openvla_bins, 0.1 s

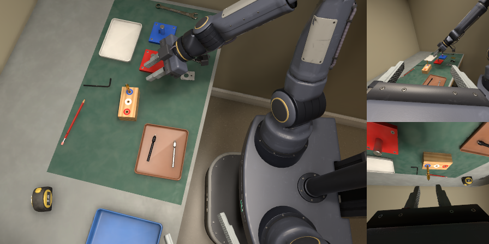R -101 -154 865, -77 34 54, 19 93 -32, 37. L 27 215 572, -36 -86 37, 91 -22 36, 110. Camera 919, 0 -33 -95

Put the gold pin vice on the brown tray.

123 132 132 129 131 129 85 128 128 128 128 128 128 255
